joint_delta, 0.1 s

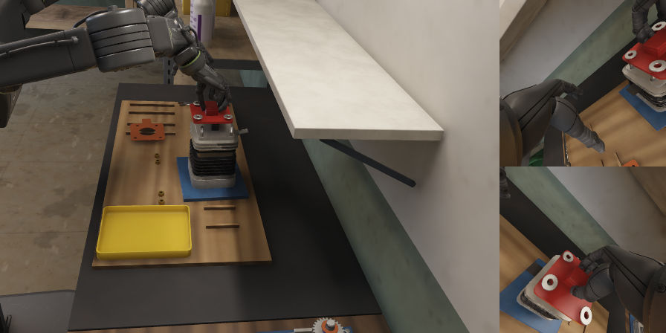R joints 112 19 -113 99 70 -66 88, 563 -9 231, 0 0 -100, 100 -1 0, 25, tips 13 20 104, 20 58 105, 5 58 105, -8 35 47, -18 35 42. L joints 116 49 -114 116 68 -64 73, 536 169 248, 0 0 -100, -100 1 0, 81, tips 13 11 103, 20 -89 104, 5 -90 105, -8 -34 55, -18 -33 50. Torso joints 778. Base. Camera 370 -1063 751, 24 81 -54, 97 -22 10

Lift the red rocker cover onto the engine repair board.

R535534496632483465586485t502523493i498488497m499488496r500500500l500500500 L500500500500499500500500t500499500i500500500m500500500r500500500l500500499 B500500500
